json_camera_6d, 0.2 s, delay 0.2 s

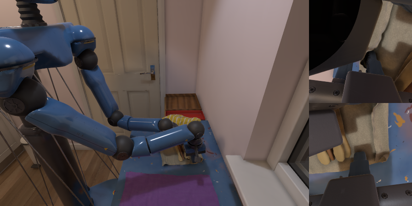R 202 291 834, 11 79 60, 99 -16 4, 0. L 233 226 919, 79 49 38, -60 73 32, 28. Base. Camera 1504, -5 -87 -48
{"right": {"position": [0.202, 0.291, 0.834], "rotation": [-0.131, -0.591, 0.796, 0.986, -0.164, 0.040], "gripper": 0.000}, "left": {"position": [0.233, 0.226, 0.919], "rotation": [0.120, 0.478, -0.870, -0.604, 0.730, 0.318], "gripper": 0.028}, "base": [0.000, 0.000, 0.000]}

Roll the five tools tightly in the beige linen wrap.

{"right": {"position": [0.202, 0.293, 0.835], "rotation": [-0.131, -0.591, 0.796, 0.986, -0.164, 0.040], "gripper": 0.002}, "left": {"position": [0.243, 0.226, 0.920], "rotation": [0.120, 0.478, -0.870, -0.605, 0.730, 0.318], "gripper": 0.022}, "base": [0.000, 0.000, 0.000]}
